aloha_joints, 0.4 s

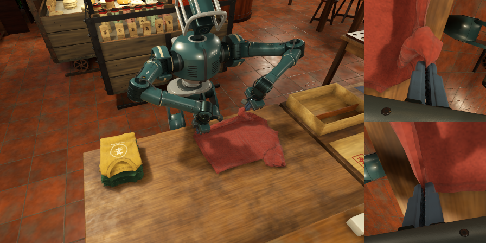R joints 102 32 -113 105 -65 79 -24, 366 -115 850, -34 0 -94, 94 -1 -34, 3. L joints 110 42 -112 110 -59 88 -26, 346 169 908, -39 0 -92, -92 -4 39, 3. Torso joints 313. Base. Camera 1132 -439 1691, -70 22 -68, 31 95 -2
[1.915, 0.741, -1.954, 1.925, -1.023, 1.535, -0.459, 0.03, 1.782, 0.551, -1.969, 1.826, -1.136, 1.387, -0.424, 0.03, 0.313, 0.000, 0.000, 0.000]

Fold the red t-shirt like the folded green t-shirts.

[1.841, 0.663, -1.918, 1.704, -1.035, 1.608, -0.732, 0.04, 1.736, 0.511, -1.951, 1.664, -1.060, 1.468, -0.537, 0.04, 0.313, 0.000, 0.000, 0.000]
